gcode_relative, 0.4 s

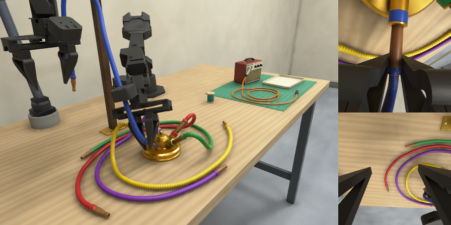R 338 -109 234, -4 -2 -100, 0 100 -2, 66. L 505 8 67, 39 -33 -86, 87 43 23, 10. Camera 880 -372 378, -57 72 -39, 79 61 -4

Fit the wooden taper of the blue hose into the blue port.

T2 G91 G1 X-1.2 Y5.0 Z-4.4 A0.1 B0.4 C-0.2 S6.0
